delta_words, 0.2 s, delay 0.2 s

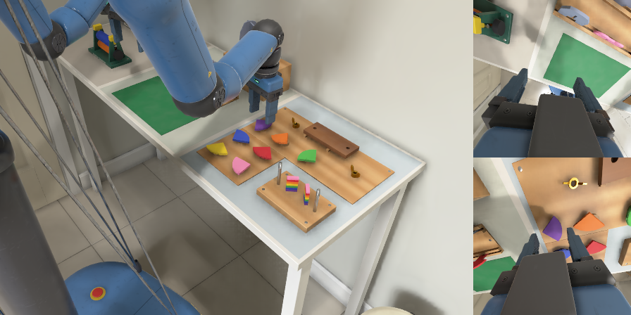R 79 660 967, 0 100 0, 59 0 -81, 58. L -310 569 1198, 0 100 0, 81 0 -59, 94. Base. Camera 709, 1 65 76, 100 -1 0

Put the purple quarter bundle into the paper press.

R down 27 away 1 tipaway 0 close 15 L right 0 B500500500
